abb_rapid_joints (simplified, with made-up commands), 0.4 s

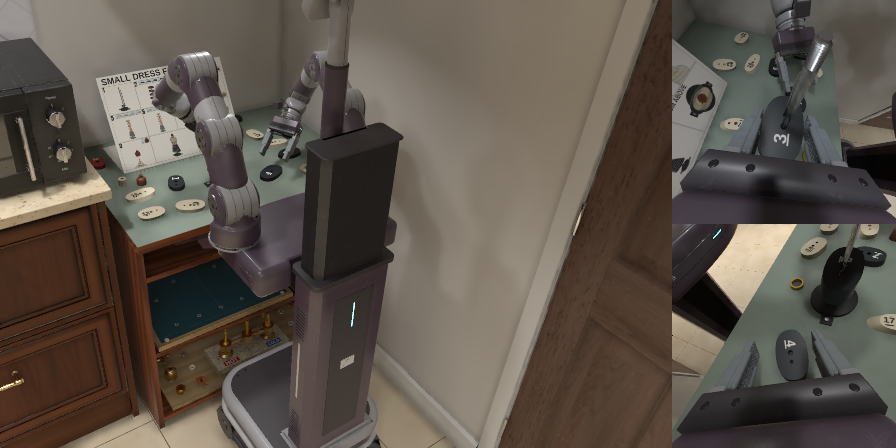R joints 15 44 15 79 -146 -84 -150, 434 -161 871, -38 67 -63, 88 48 -2, 74. L joints -3 26 9 97 -120 -63 -124, 476 -1 977, 0 -77 -64, -100 0 -1, 57. Torso joints 600. Base. Camera -1082 803 1884, 63 -52 -58, -59 -80 7
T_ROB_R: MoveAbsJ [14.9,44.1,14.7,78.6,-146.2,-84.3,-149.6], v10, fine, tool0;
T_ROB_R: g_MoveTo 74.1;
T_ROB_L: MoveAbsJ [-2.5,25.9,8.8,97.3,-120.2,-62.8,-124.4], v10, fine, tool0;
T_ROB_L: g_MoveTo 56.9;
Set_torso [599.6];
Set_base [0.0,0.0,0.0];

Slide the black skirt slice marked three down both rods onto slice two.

T_ROB_R: MoveAbsJ [14.9,44.1,14.8,78.7,-146.2,-84.3,-149.7], v10, fine, tool0;
T_ROB_L: MoveAbsJ [-2.5,31.7,14.3,96.9,-114.6,-57.4,-135.5], v200, fine, tool0;
T_ROB_L: g_MoveTo 46.9;
Set_base [-0.1,0.0,0.0];
